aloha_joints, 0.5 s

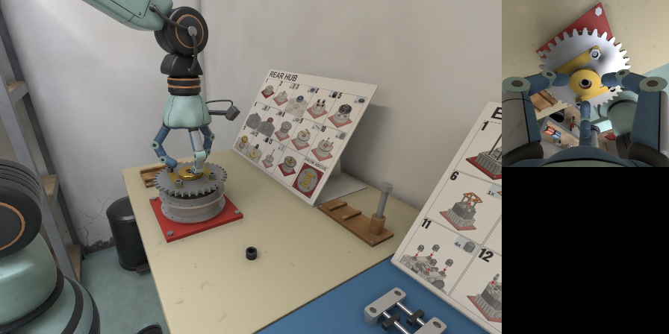R joints -3 -18 126 -1 62 157, 275 10 109, -3 -1 -100, -89 -45 3, 52, tips 0 -34 136, 30 17 135, -29 17 135. Torso joints 126. Base. Camera 108 -483 345, 49 76 -42, 84 -54 1
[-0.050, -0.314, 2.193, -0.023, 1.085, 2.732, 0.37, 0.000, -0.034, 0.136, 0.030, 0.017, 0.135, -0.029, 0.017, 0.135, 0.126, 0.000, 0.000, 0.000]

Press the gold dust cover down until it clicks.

[-0.050, -0.314, 2.193, -0.023, 1.085, 2.732, 0.19, 0.000, -0.021, 0.133, 0.019, 0.011, 0.133, -0.019, 0.011, 0.132, 0.126, 0.000, 0.000, 0.000]
